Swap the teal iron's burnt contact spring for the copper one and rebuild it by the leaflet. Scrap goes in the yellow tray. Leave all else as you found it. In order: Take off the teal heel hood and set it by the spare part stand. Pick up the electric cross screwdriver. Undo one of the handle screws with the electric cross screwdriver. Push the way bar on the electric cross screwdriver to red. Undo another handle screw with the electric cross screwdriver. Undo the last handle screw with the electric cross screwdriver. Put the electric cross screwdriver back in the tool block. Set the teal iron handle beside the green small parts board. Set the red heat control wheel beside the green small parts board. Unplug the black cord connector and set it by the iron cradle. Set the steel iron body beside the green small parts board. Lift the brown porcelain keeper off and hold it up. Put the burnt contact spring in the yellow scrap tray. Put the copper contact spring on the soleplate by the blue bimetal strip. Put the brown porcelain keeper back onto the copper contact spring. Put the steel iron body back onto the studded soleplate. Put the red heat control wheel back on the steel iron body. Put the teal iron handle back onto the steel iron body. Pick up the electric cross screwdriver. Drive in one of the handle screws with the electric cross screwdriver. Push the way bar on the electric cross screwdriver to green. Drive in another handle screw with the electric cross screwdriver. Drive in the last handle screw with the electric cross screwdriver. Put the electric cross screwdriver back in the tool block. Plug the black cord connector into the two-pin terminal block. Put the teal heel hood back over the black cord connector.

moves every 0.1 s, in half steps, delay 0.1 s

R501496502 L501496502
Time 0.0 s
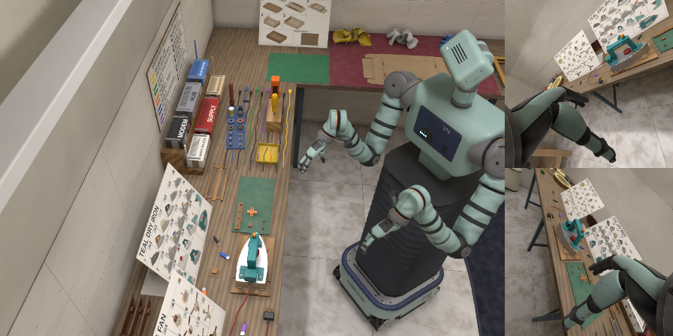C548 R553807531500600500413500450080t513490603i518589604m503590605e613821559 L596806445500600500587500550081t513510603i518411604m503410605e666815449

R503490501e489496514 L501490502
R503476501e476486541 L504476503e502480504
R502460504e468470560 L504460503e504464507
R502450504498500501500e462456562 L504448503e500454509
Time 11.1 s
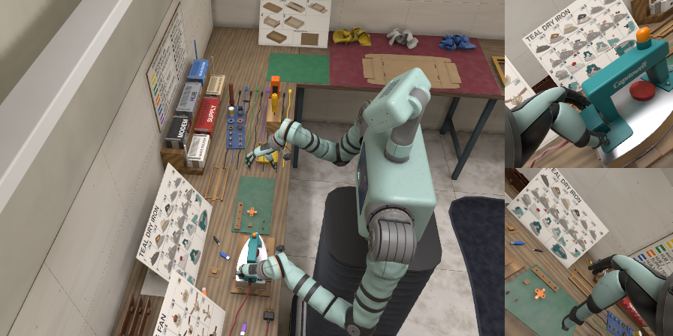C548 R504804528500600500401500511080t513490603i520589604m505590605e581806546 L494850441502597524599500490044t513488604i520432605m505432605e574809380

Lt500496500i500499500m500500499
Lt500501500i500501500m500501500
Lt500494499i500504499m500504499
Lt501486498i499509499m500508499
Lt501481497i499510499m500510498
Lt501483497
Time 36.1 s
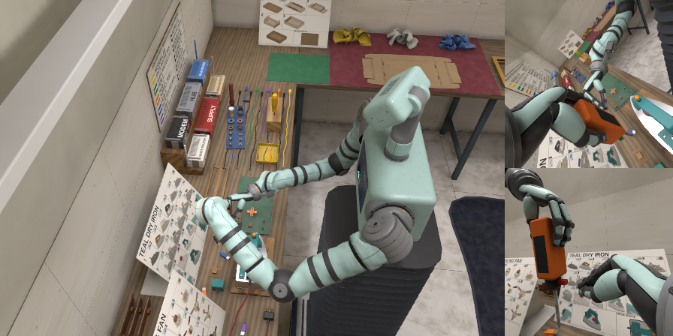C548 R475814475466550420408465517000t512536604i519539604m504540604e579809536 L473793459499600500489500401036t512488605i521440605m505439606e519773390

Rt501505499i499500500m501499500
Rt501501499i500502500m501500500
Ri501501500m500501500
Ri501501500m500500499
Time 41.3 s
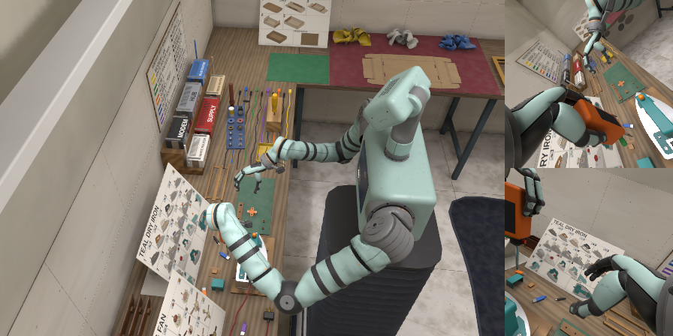C548 R492808508482591463402484509052t512507604i520571606m505571605e583805552 L474793452499600499522499402036t513489605i521440605m505440606e524777380

R534484561534504483500 L509496478500466500500
R534486561534504483500 L508496476500466500500
R532486558534504483500 L508494476500466500500
R528486549527504484500 L509494478500466500500
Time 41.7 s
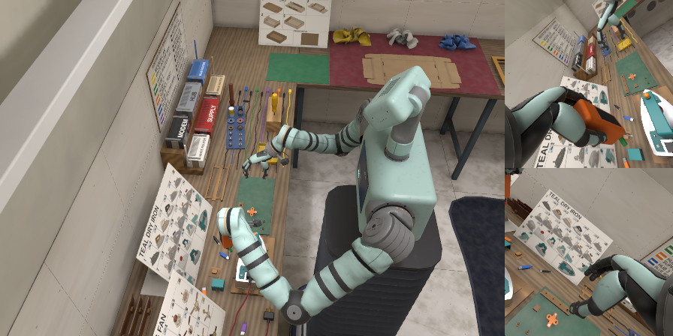C548 R500806522493599488401494510051t512507605i520571606m505571605e581801558 L475793447499600499547500412036t513489605i521440605m505440606e528780375

R520488535519502488500 L507496478498466501500
R511494517511500494500 L507496478498466501500
L508494476500466500500
L509496478500466500500e513508491
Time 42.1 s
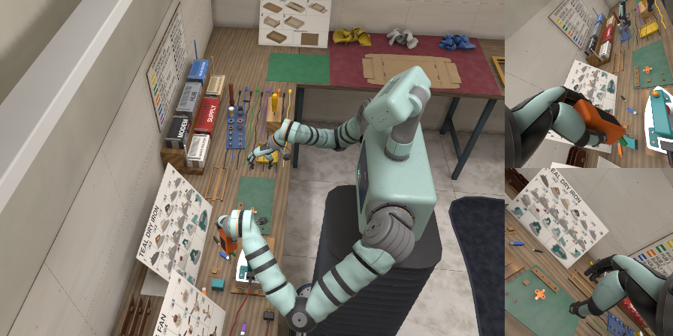C548 R503804529500600500401500511051t512507605i520571606m505571605e580800560 L477793442499600499569500427036t513489605i521440605m505440606e531780371

L509496478500466500500
L510496477500466500500
L518498475500466500500
L530498475498468501500
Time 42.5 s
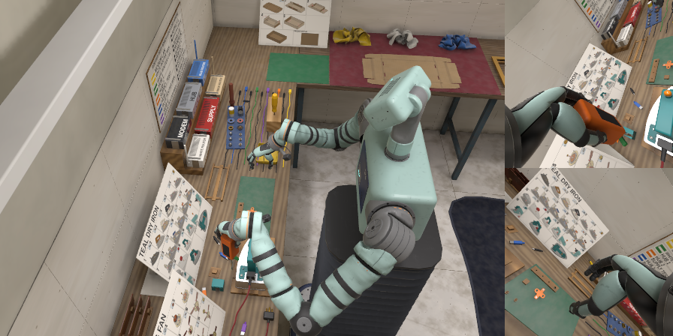C548 R503804529500600500401500511051t512507605i520571606m505571605e580800560 L478793437500600499586500448036t513489605i521440605m505440606e534782368

L548502480498472501500
L574510486499484498500
L587516502e537526488
L582524527
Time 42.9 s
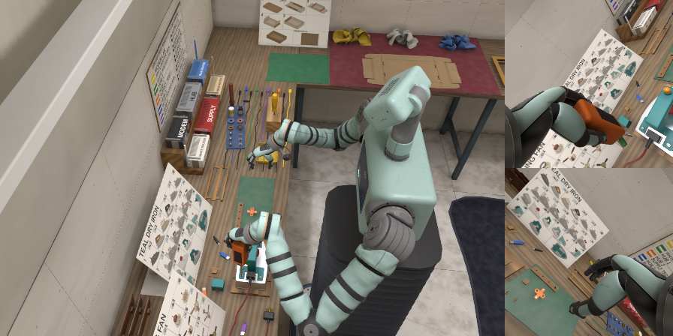C548 R503804529500600500401500510051t512507605i520571606m505571605e580800560 L491796433500600499593500464036t513489605i521440605m505440606e541785365

L562532542
L535538536
L514536522500500500500
L506518508
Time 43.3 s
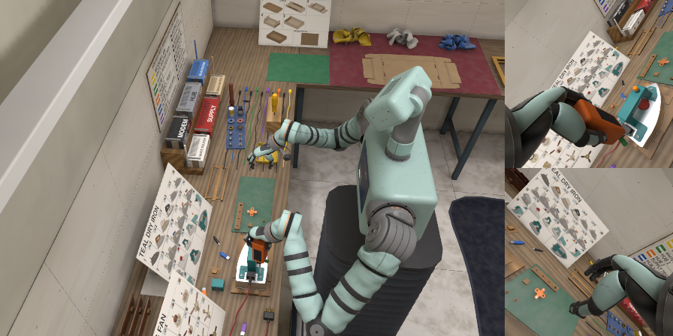C548 R503804529500600500401500511051t512507605i520571606m505571605e580800560 L501802440500600498593499463036t513489605i521440605m505440606e544790368

hold
L504496498
L502496499
Li497514496
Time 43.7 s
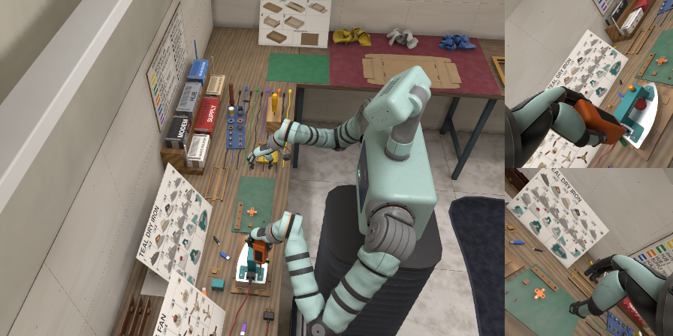C548 R503804528500600500401500511051t512507605i520571606m505571605e580800560 L502806441500600499593500464036t513489605i521440605m505440606e546792369

hold
hold
hold
hold
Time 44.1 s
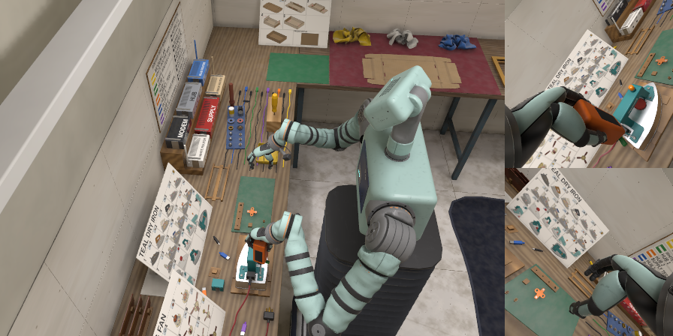C548 R503805529500600500401500511051t512507605i520571606m505571605e580800560 L502806441500600499593500464036t513489605i519440605m505440606e546792369

hold
hold
L502502499
L502508499
L504508498498500501500
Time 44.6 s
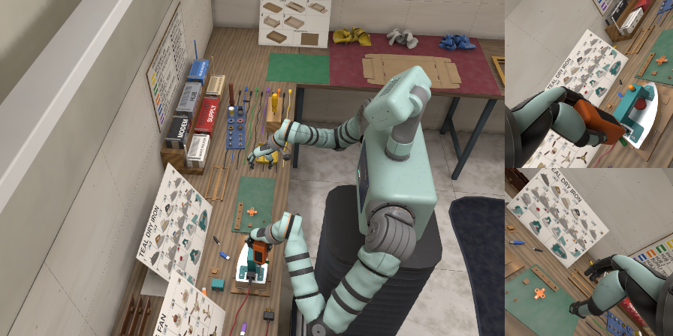C548 R503804529500600500401500511051t512507605i520571606m505571605e580800560 L502807441500600498593500463036t513489605i519440605m505440606e546792369

L504508498
L502508499
L502504499
L502502499
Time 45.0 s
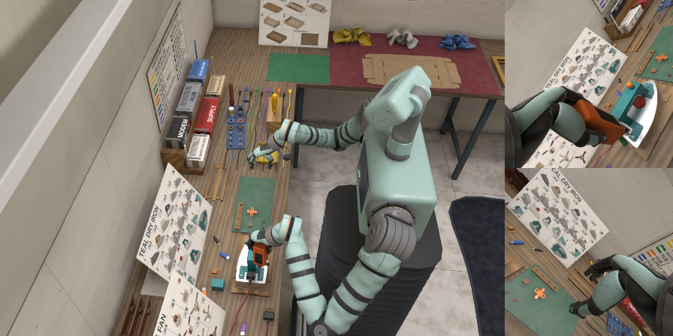C548 R503804529500600500401500511051t512507605i520571606m505571605e580800560 L502809441500600498593500464036t513489605i519440605m505440606e547793368

L502504499
L503504501
L503506501
L502510499
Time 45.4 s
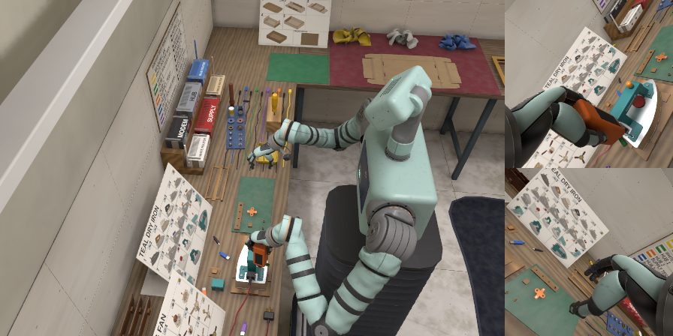C548 R504804529500600500401500511051t512507605i520571606m505571605e580800560 L502810441499600498593500463036t513489605i519440605m505440605e548793368

L501512497t501472494i500513497m500513495
L501510497499498498500
hold
L502510499500500500500
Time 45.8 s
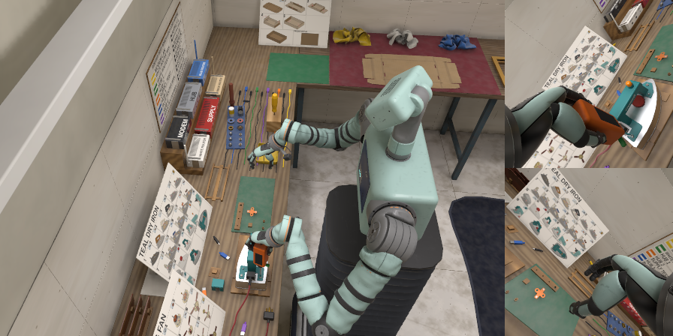C548 R504804529500600500401500511051t512507605i520571606m505571605e580800560 L502810441500600498593499464036t511489605i520441605m506440605e548793368

hold
L501510497
Lt504472494i498511497
hold
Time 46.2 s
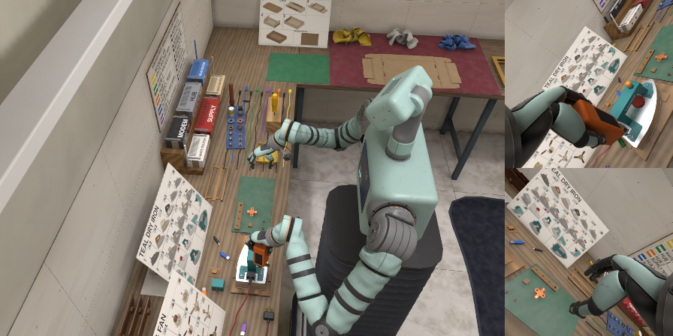C548 R504804529500600500401500511051t512507605i520571606m505571605e580800560 L502810441499600498593500464036t511489604i520441605m506440605e548793368

hold
hold
L501510497
hold
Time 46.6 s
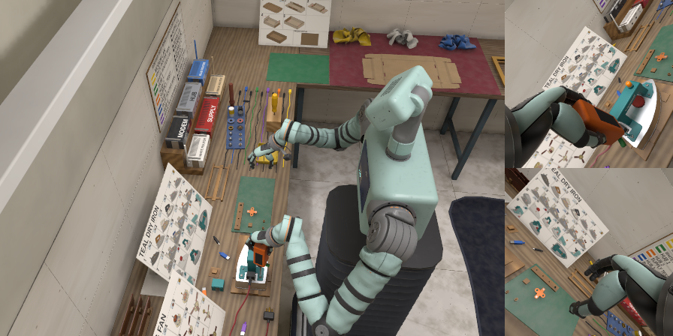C548 R504804529500600500401500511051t512507605i520571606m505571605e580800560 L502810441499600498593500464036t511489605i520441605m506441605e548793368

hold
hold
hold
hold
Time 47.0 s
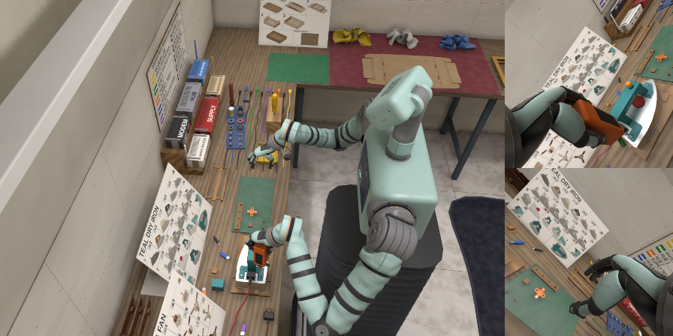C548 R504804529500600500401500511051t512507605i520571606m505571605e580800560 L502810441499600498593500464036t511489605i520441605m506441604e548793368

hold
L499510498
hold
hold
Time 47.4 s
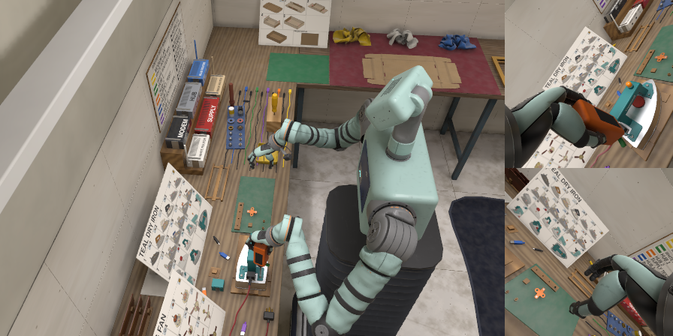C548 R504804529500600500401500511051t512507605i520571606m505571605e580800560 L502810441499600498593500464036t511489605i520441605m506441604e548793368

L501512497
hold
hold
hold
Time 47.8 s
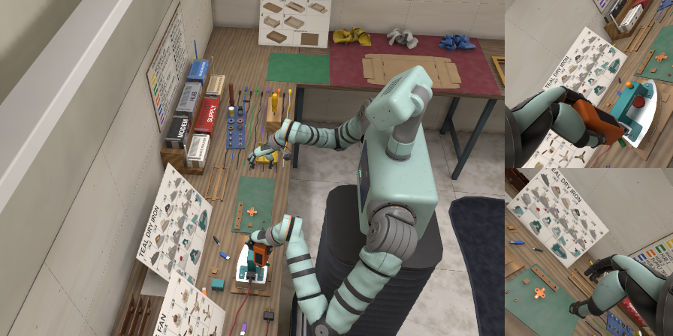C548 R504804529500600500401500511051t512507605i520571606m505571605e580800560 L502810441499600498593500464036t511490605i520441605m506441604e548793368

hold
hold
hold
hold
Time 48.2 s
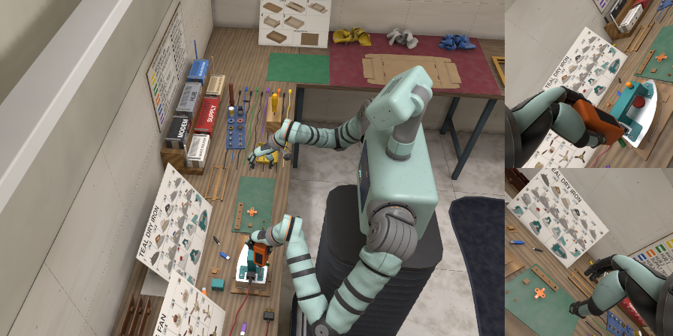C548 R504804529500600500401500511051t512507605i520571606m505571605e580800560 L502809441499600498593500464036t511490605i520441605m506441604e548793368

hold
hold
hold
hold
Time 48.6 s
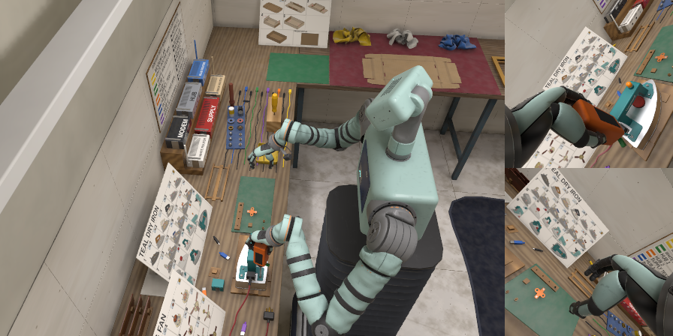C548 R504804529500600500401500511051t512507605i520571606m505571605e580800560 L502809441499600498593500464036t511490605i520441605m506441604e548793368

hold
L501490497
L496468497
L479458502
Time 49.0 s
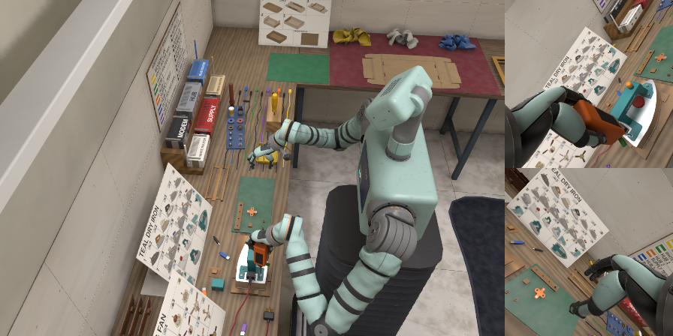C548 R504805529500600500401500511051t512507605i520571606m505571605e580800560 L502808441500600498593499464037t512489605i520441605m505440605e547793369

L462460504t502472493i499513497
L443472507
L432488508
L446508505
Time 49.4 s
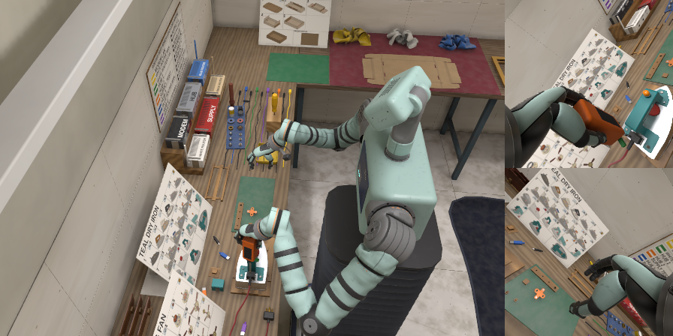C548 R503804529500600500401500511051t512507605i520571606m505571605e580800560 L489802442500600497593499464036t512489604i520440605m506440605e538788373

L472520503
L491512500
hold
hold
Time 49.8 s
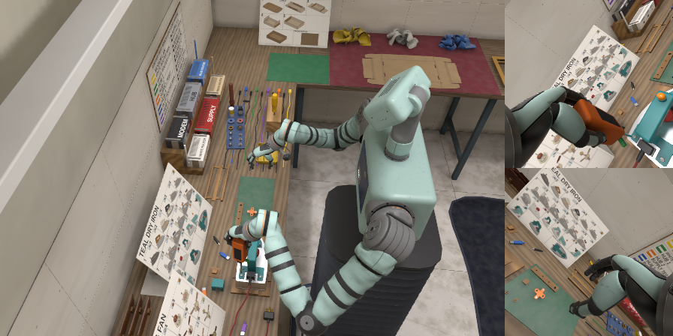C548 R503804529500600500401500511051t512507605i520571606m505571605e580800560 L485805443500600498593499464036t512489604i520440605m506440605e538788373

L502496499
hold
hold
hold
hold
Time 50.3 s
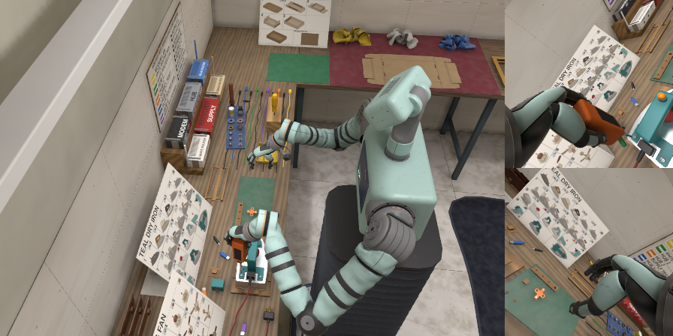C548 R503804529500600500401500511051t512507605i520571606m505571605e580800560 L485805443500600498593499464036t512489604i520440605m506440605e538788373

hold
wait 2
L503502501
L503510501502500499500
L502512499t501473493
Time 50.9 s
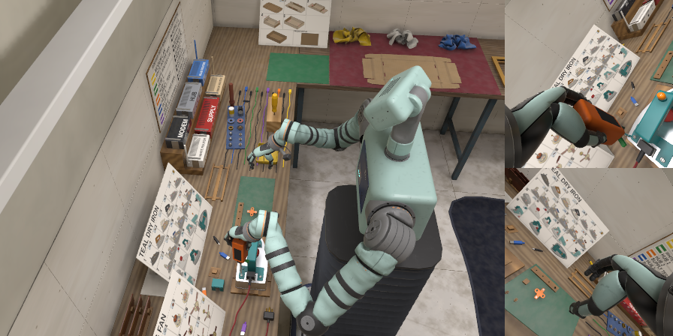C548 R503804529500600500401500511051t512507605i520571606m505571605e580800560 L485806443500600498593499464036t512489604i520440605m506440605e538789373

L504510498502500499500
L504506500
L503504501
L502504499
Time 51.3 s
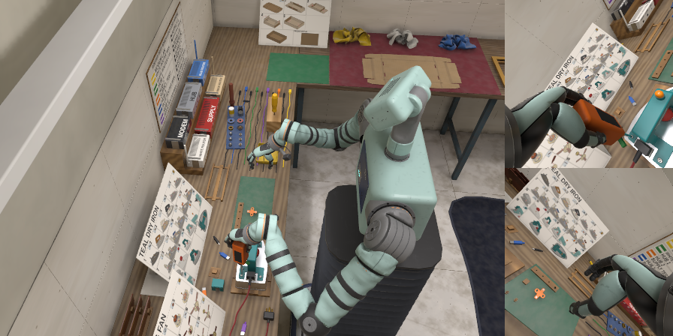C548 R503804529500600500401500511051t512507605i520571606m505571605e580800560 L485809443501600499593499464036t511489604i520441605m506440605e540790373

L502504499
L502504499
L502508499
L504510498
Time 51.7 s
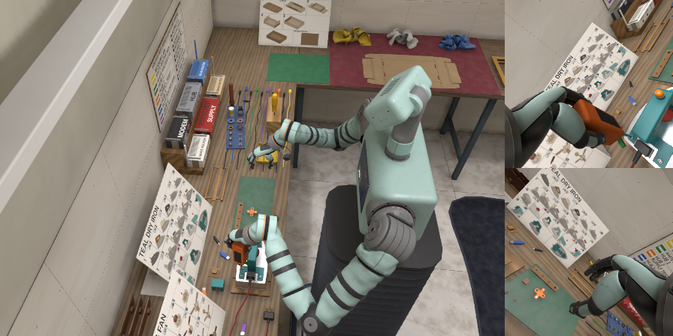C548 R504804529500600500401500511051t512507605i520571606m505571605e580800560 L485810443500600499593500464036t510489604i520441605m506440605e540790373

L504512498
hold
Lt505472494
hold
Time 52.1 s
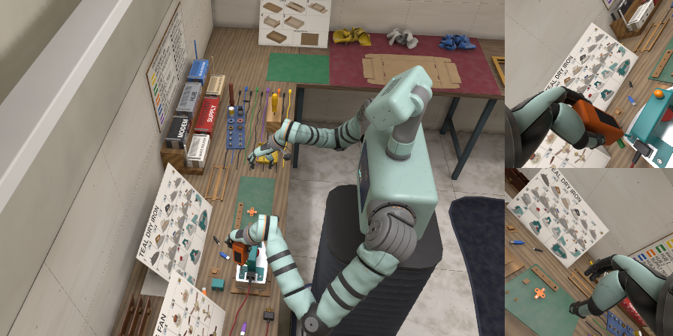C548 R504804529500600500401500511051t512507605i520571606m505571605e580800560 L485810443500600499593500464036t509490604i520442605m506440605e540790373

hold
hold
hold
Lt506471494
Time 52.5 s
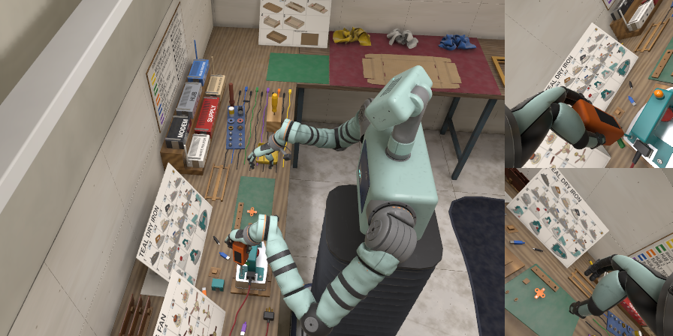C548 R504804529500600500401500511051t512507605i520571606m505571605e580800560 L485810443500600499593500464036t510490604i520442605m506441604e540790373

hold
hold
L501512497
hold
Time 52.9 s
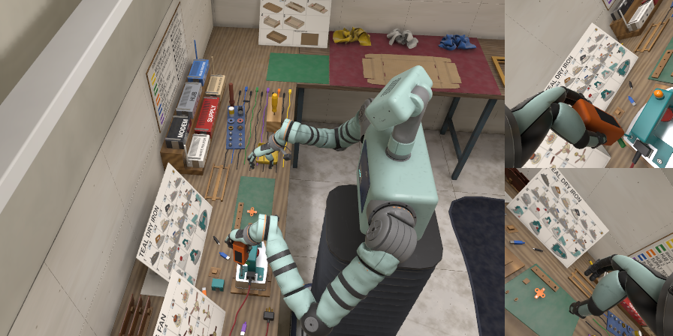C548 R504804529500600500401500511051t512507605i520571606m505571605e580800560 L485810443500600499593500464036t512490604i520441605m506441604e540790373

L501512497
hold
hold
hold
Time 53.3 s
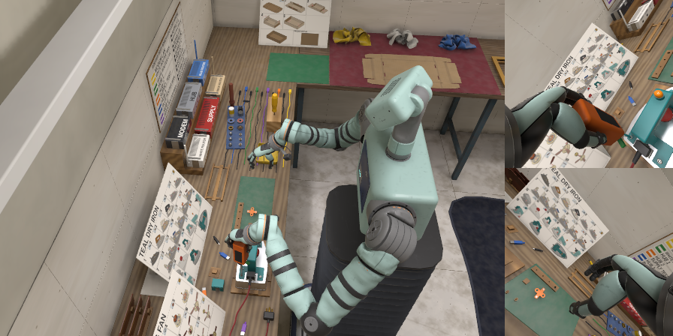C548 R504804529500600500401500511051t512507605i520571606m505571605e580800560 L485810443500600499593500464036t512490604i520442605m506441604e540790373

hold
hold
hold
hold
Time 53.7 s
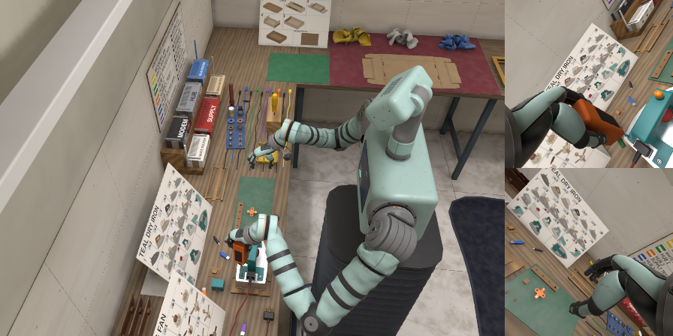C548 R504804529500600500401500511051t512507605i520571606m505571605e580800560 L485810443500600499593500464036t512490604i520442605m506441604e540790373

hold
L500514496
hold
L501514497
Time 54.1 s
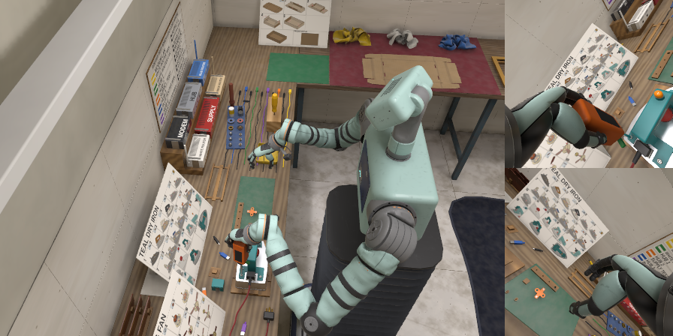C548 R504804529500600500401500511051t512507605i520571606m505571605e580800560 L485810443500600499593500464036t512490604i520442605m506441604e540790373

L501514497
hold
hold
hold
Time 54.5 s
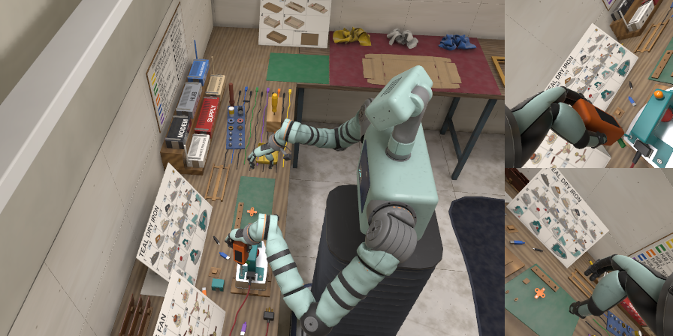C548 R504804529500600500401500511051t512507605i520571606m505571605e580800560 L485810443500600499593500464036t512490604i520442605m506441604e540790373

hold
hold
hold
hold
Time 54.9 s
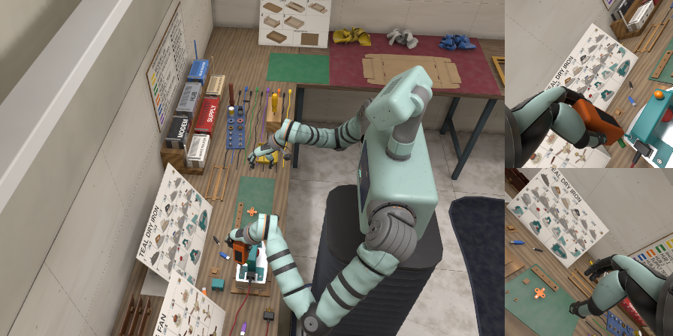C548 R504804529500600500401500511051t512507605i520571606m505571605e580800560 L485810443500600499593500464036t512490604i520442605m506441604e540790373

hold
L501488497
L498464501
L491456530500502500500t502472494m499512496
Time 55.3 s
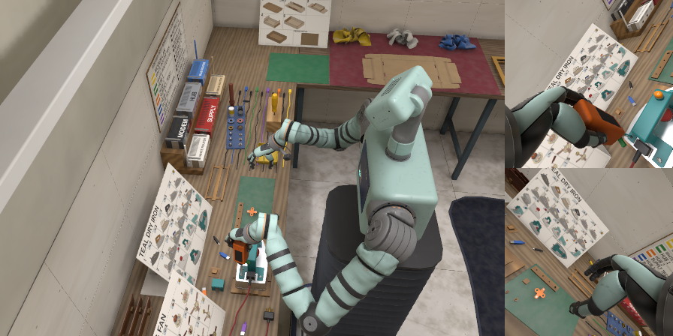C548 R504805529500600500401500511051t512507605i520571606m505571605e580800560 L485808443501600499593499464036t513489604i520441605m506440605e539790373

L489462562500506500500
L499476586501516502500
L514488601501526502500
L519492605500530500500
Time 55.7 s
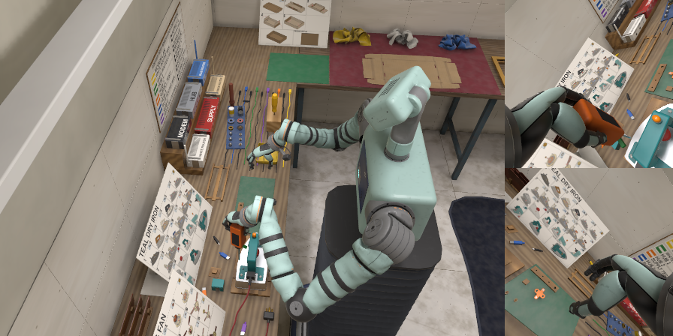C548 R503804529500600500401500511051t512507605i520571606m505571605e580800560 L484802461500600499588499453037t512489604i520441605m505440605e530787387

L521496602500530500500
L536500592503528501500
L551502573503524501500
L557508540503514501500
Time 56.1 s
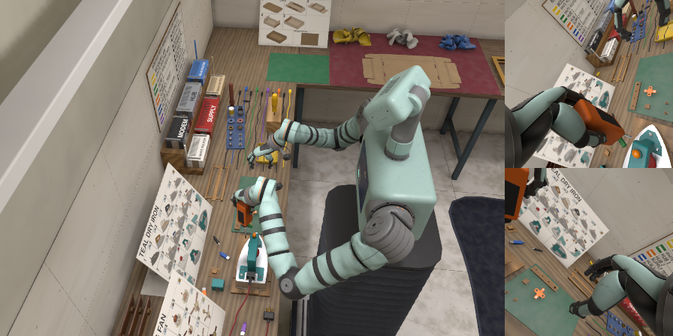C548 R503805529500600500401500511051t512507605i520571606m505571605e580800560 L490803480500600499578499438036t512489604i520441605m505440605e527786398

L554512513
L533508499
hold
hold
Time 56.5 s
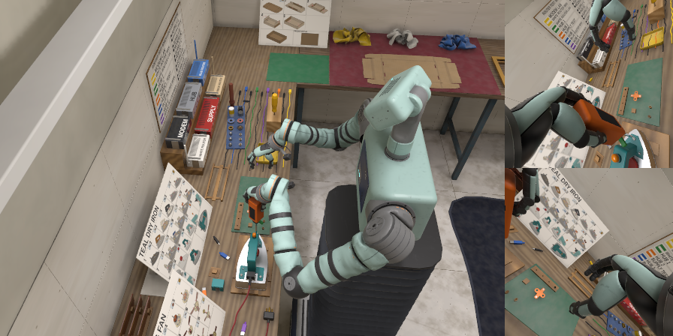C548 R504804529500600500401500511051t512507605i520571606m505571605e580800560 L498805483500600499576500435036t512489604i520441605m505440605e530789400

L500496500
hold
hold
hold
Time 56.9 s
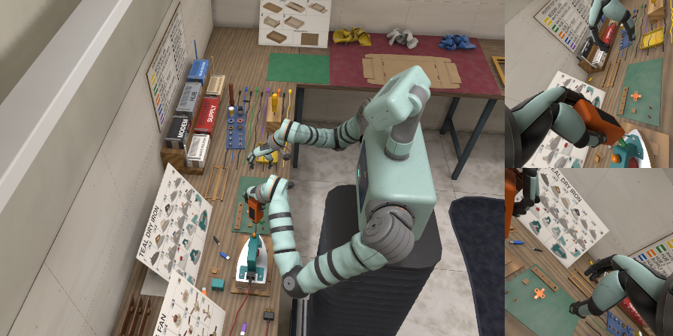C548 R503805529500600500401500511051t512507605i520571606m505571605e580800560 L498805483500600499576500435036t512489604i520441605m505440605e530789400

hold
L503496496
L503498494
hold
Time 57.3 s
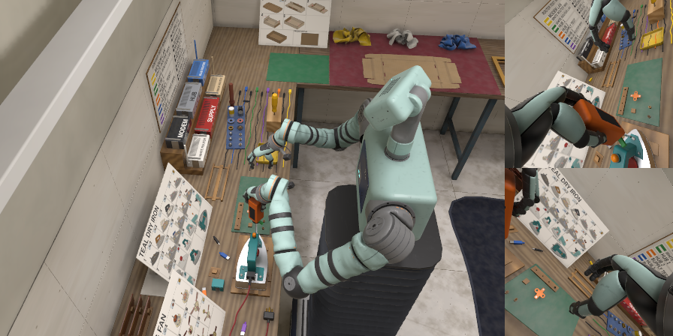C548 R503805529500600500401500511051t512507605i520571606m505571605e580800560 L498806483500600500576500435036t512489604i520441605m505440605e530789400

hold
hold
Lt501472494m500513495
hold
hold
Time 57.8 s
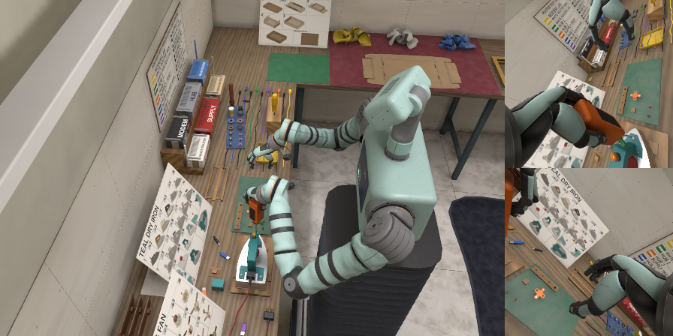C548 R503805529500600500401500511051t512507605i520571606m505571605e580800560 L498806483500600500576500435036t512489604i520441605m506440605e530789400

hold
hold
L501500497
L499506498499502498500
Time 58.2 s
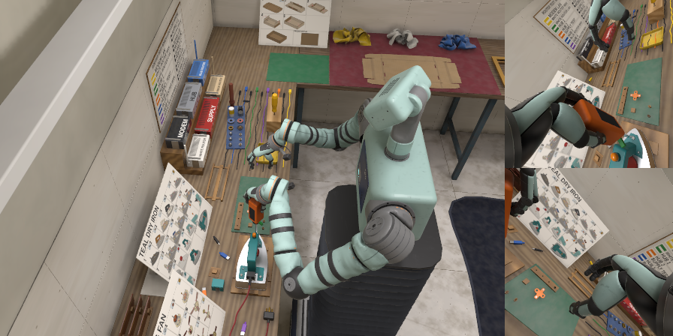C548 R503805529500600500401500511051t512507605i520571606m505571605e580800560 L498806483500600500576500435036t511489604i520441605m506440605e530789400

L499508498
L502508499
L502506499
L502504499
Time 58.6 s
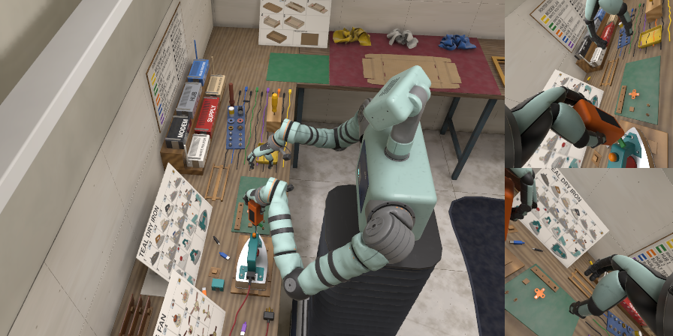C548 R503805529500600500401500511051t512507605i520571606m505571605e580800560 L498809483501600499575499434036t511489604i520441605m506440605e530790399

L501504497
L503504496
L504504498t504472494
L502506499
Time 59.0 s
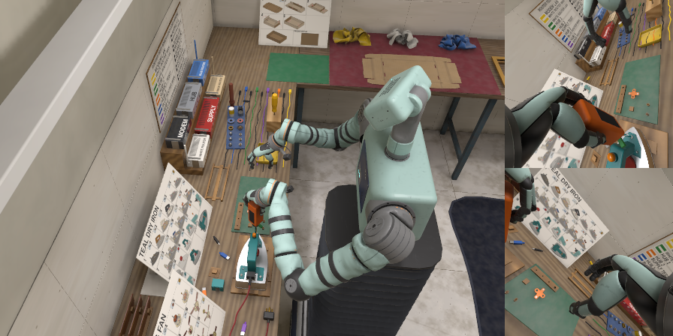C548 R503804529500600500401500511051t512507605i520571606m505571605e580800560 L498810483501600499575499434036t511489604i520441605m506440605e531790399

L501510497
L501512497
L501510497
hold
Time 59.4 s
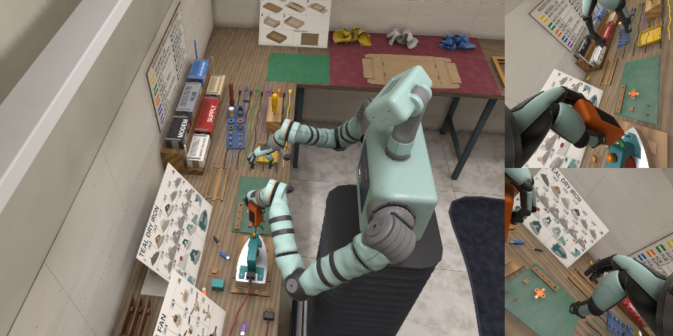C548 R504804529500600500401500511051t512507605i520571606m505571605e580800560 L498810483501600499575499434036t512489604i520441605m506441604e531790399

hold
hold
hold
hold
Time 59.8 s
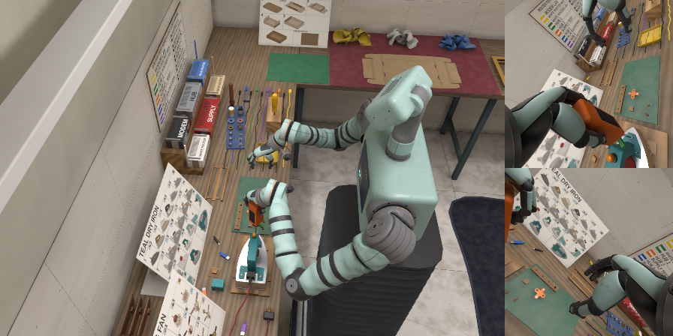C548 R504804529500600500401500511051t512507605i520571606m505571605e580800560 L498810483501600499575499434036t512489604i520441605m506441604e531790399

hold
hold
hold
hold
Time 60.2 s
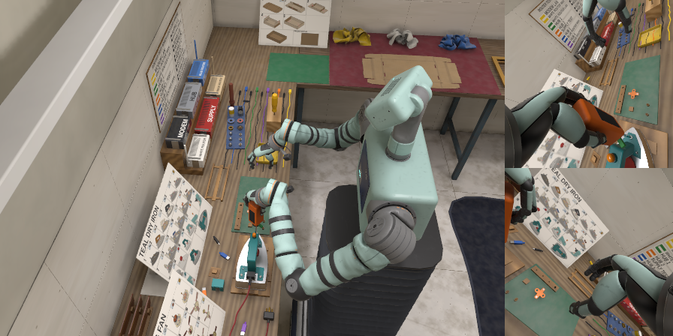C548 R504804529500600500401500511051t512507605i520571606m505571605e580800560 L498810483501600499575499434036t512490604i520441605m506441604e531790399

hold
hold
hold
L500510496
